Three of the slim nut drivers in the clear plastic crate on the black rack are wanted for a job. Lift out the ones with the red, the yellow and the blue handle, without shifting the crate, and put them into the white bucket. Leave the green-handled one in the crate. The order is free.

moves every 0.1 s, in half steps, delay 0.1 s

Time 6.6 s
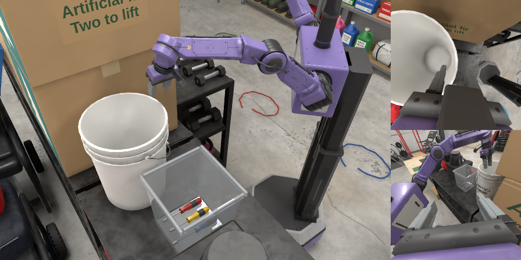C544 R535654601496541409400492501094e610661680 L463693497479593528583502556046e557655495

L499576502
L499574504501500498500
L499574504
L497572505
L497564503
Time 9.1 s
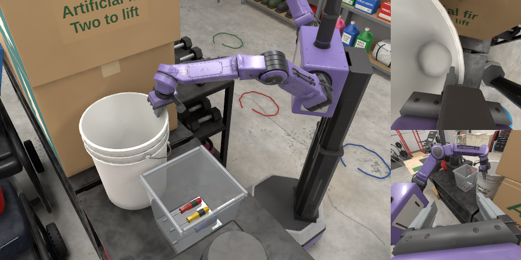C544 R535654601496541409400492501094e610661680 L462719498479594526582503556008e557659483

Le493546448
Le492548454
L503500503e491550458
Le490552462
Le488554466
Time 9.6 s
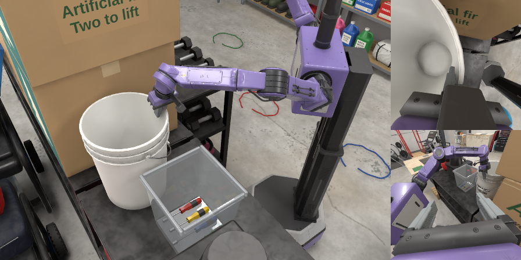C544 R535654601496541409400492501094e610661680 L462719498479594526582503556008e557667472

Le487554472
Le487548478
L505494503
L510490509
L521486516
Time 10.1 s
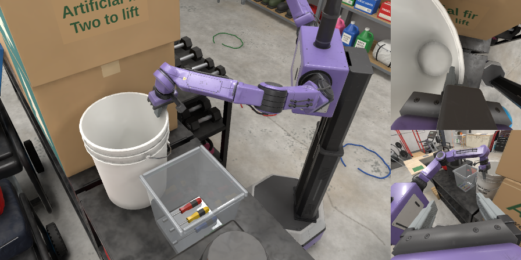C544 R535654601496541409400492501094e610661680 L462718498479594526583503556008e555676466

L536486526
L556488538
L572490548505502495500e535498462
L583492553
L586494556
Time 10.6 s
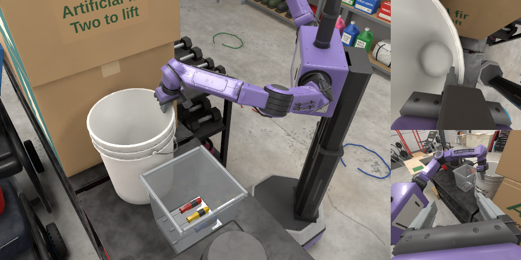C544 R535654601496541409400492501094e610661680 L468717502479594527583503556007e560675461

L586496556
L586496556
L586496556
L586496558
L586496558
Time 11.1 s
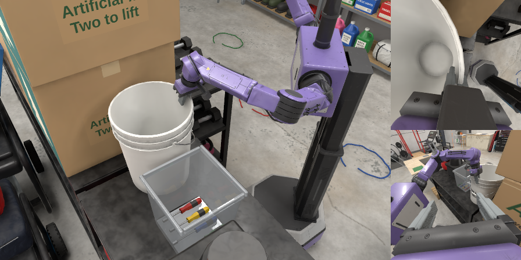C544 R535654601496541409400492501094e610661680 L486717514479594527583502556007e568674454

L584498556
L584498556e518502486
L581498553e515502490
L570496546e510502492
L555498535
